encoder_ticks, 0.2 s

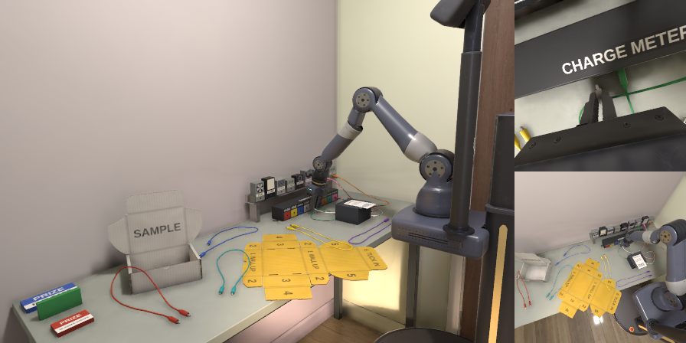R joints -6 53 85 -3 28 9, 583 50 30, 23 0 -97, -1 -100 0, 10. Torso joints 519. Base. Camera -391 1384 549, 69 -69 -20, -71 -70 -4
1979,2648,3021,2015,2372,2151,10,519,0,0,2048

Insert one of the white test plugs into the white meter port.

1979,2648,3021,2015,2372,2151,0,519,0,0,2048
